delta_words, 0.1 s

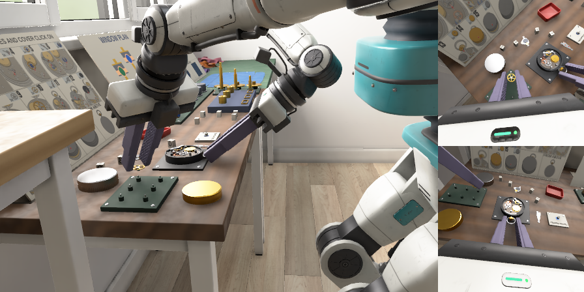R -26 253 749, -78 62 13, 16 0 99, 24. L -155 224 644, -36 82 44, 77 0 64, 23. Base. Camera 272, -2 31 95, 100 6 0

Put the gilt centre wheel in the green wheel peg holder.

R right 0 tipaway 0 close 10 L left 1 down 13 near 1 tipaway 0 close 3 B500500500
